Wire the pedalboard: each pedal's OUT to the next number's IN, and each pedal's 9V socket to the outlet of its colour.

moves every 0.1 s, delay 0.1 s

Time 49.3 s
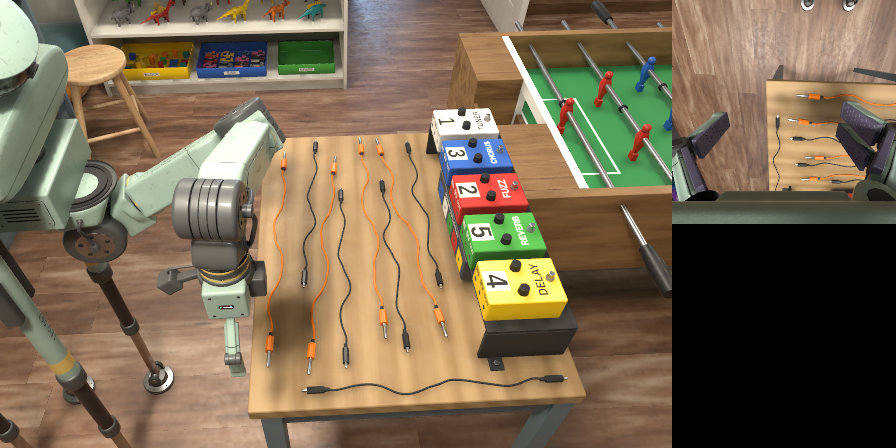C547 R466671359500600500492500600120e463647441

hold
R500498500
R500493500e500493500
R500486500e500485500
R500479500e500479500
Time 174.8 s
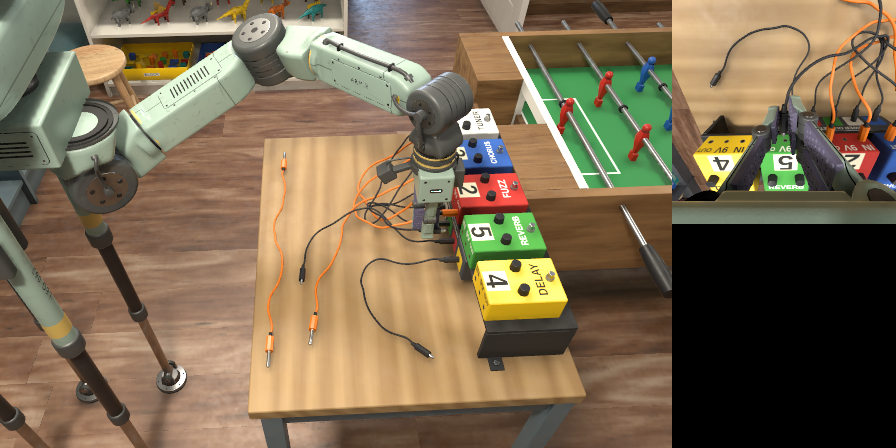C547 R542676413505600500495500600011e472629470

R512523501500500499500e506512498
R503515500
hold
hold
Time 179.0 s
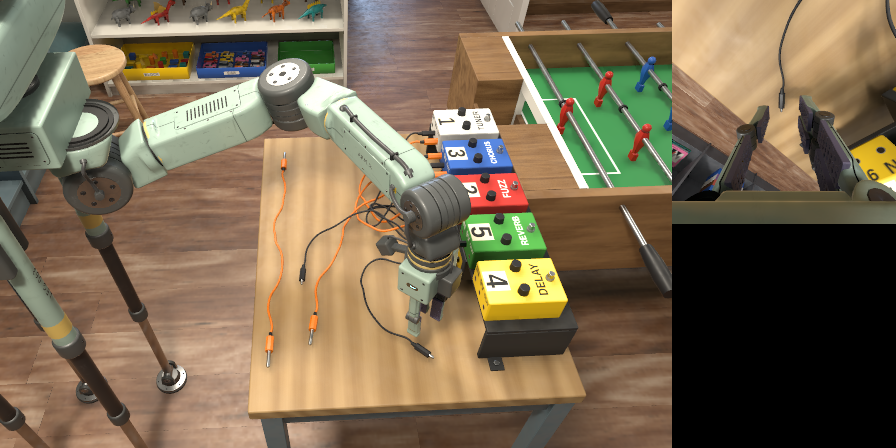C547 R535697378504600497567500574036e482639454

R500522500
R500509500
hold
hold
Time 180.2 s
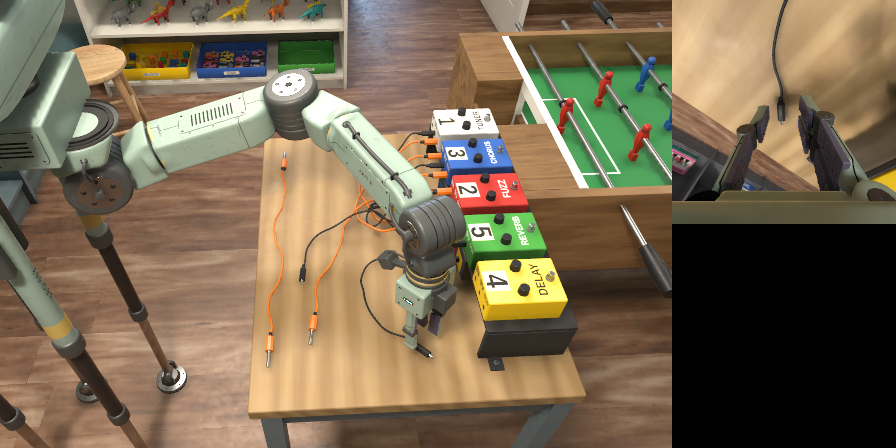C547 R535701378504600496567500574036e482643455

R499506498500498500485
R499512496500497500500
R499514497
R499513499
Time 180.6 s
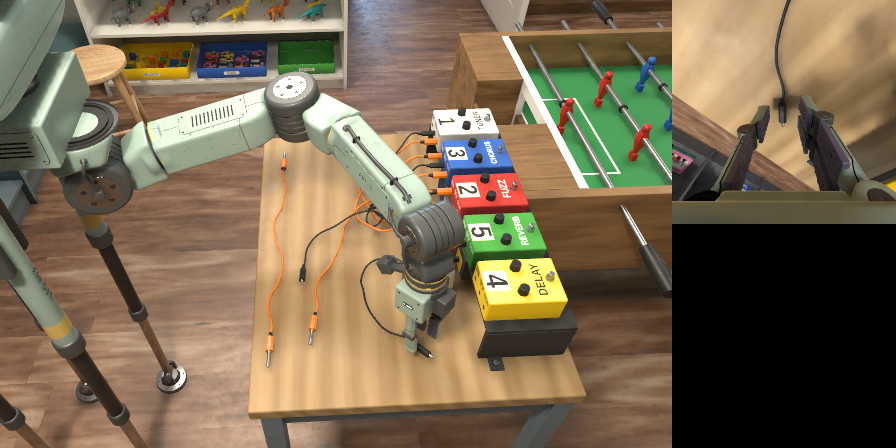C547 R535704377504600496565500576029e483645455

R500510500e500502501
R500508500
R500504500
hold
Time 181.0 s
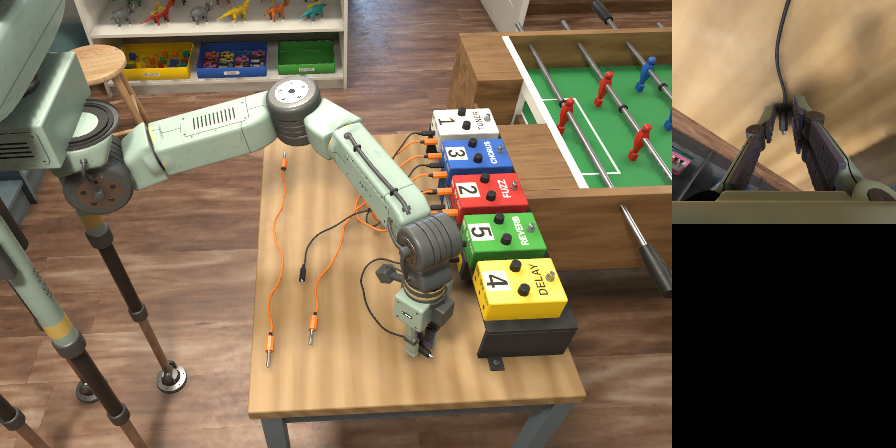C547 R535708377504600496565500576021e483646455

hold
R500500500500500500479
hold
hold
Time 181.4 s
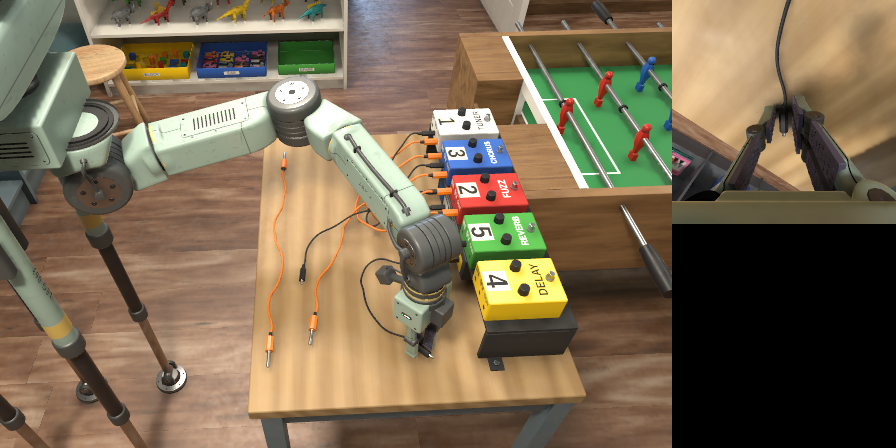C547 R535708377504600496565500576012e483646455

hold
hold
hold
hold
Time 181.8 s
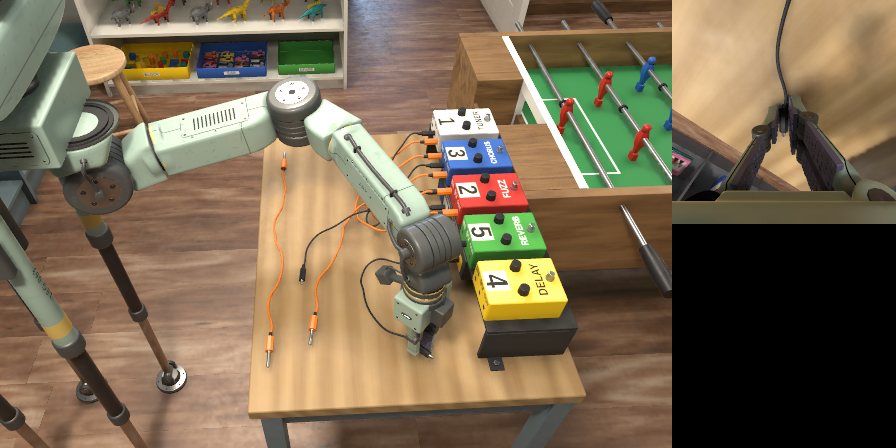C547 R535708377504600496565500576011e483646455

hold
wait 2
R500482500500497500500
R500464500500493500500
R500455500500484500500e496475495
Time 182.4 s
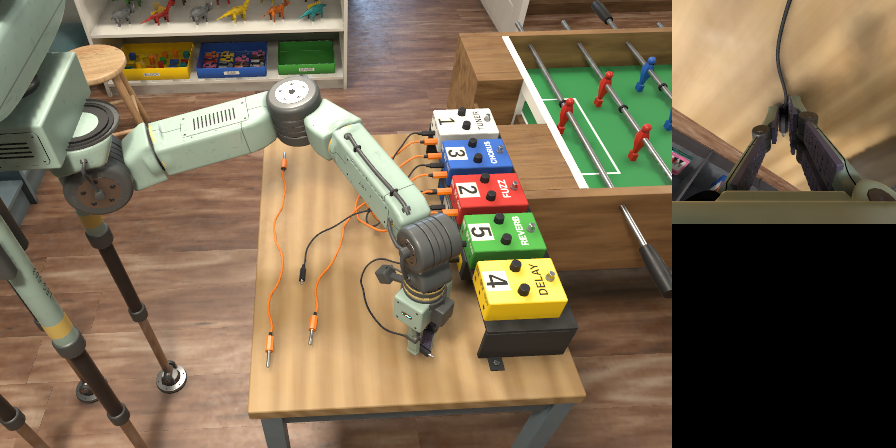C547 R535701377504600496562500579011e482643455

R500454500500475500500e495471492
R501455501500471500500e494471491
R503456503500470500500
R512462509500469501500
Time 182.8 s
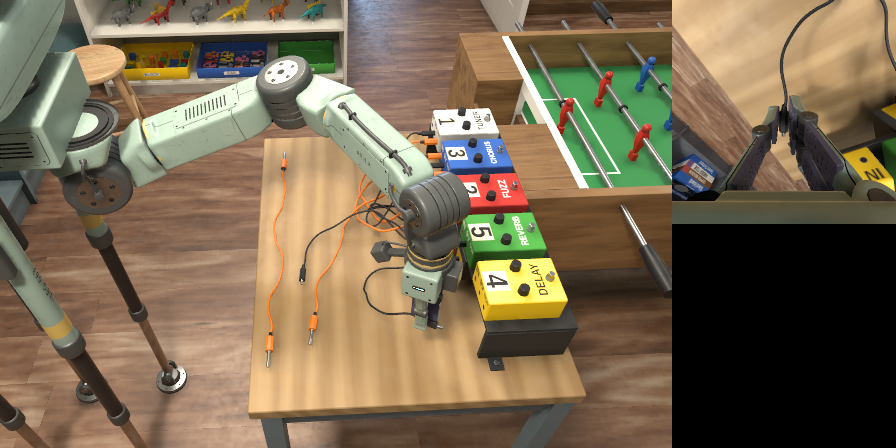C547 R535681378506600498525500597011e480631452

R521472517500470501500
R528494522500480500500
R529514522501492499500e503507498
R521524514e504510499
